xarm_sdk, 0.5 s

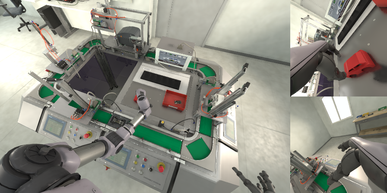R 443 -377 299, 77 37 -51, 45 -89 3, 96, tips 15 -12 123, 26 105 124, 5 106 125, -16 106 122, -40 102 103. L 571 359 68, -2 45 -89, -91 -39 -17, 35, tips 15 -12 124, 23 -80 125, 5 -44 74, -11 -40 66, -27 -37 60. Base. Head 36 60. Camera 214 39 885, 41 29 -87, 59 -81 0
right.set_servo_cartesian([442.6, -376.9, 299.2, 176.9, -59.0, 29.4])
right.set_gripper_position(850)
right.move_thumb(15.0, -12.0, 123.1)
right.move_index(25.9, 105.4, 124.4)
right.move_middle(5.0, 106.3, 125.3)
right.move_ring(-16.1, 106.2, 121.7)
right.move_little(-39.7, 102.0, 103.2)
left.set_servo_cartesian([570.5, 358.6, 67.7, -168.9, 24.7, -62.2])
left.set_gripper_position(308)
left.move_thumb(15.2, -12.1, 124.2)
left.move_index(23.5, -80.2, 125.4)
left.move_middle(5.0, -43.6, 74.0)
left.move_ring(-11.3, -40.4, 65.6)
left.move_little(-27.0, -37.4, 59.6)
base.move(0.0, 0.0, 0.0)
head.move(35.8, 60.0)

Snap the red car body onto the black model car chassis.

right.set_servo_cartesian([442.3, -376.9, 299.1, 177.0, -59.0, 29.4])
left.set_servo_cartesian([578.9, 357.6, 64.1, -171.4, 25.9, -65.5])
left.set_gripper_position(306)
left.move_thumb(15.1, -12.2, 124.2)
left.move_index(23.3, -80.3, 125.4)
left.move_middle(5.0, -43.6, 74.1)
left.move_ring(-11.5, -40.4, 65.7)
left.move_little(-27.3, -37.4, 59.7)
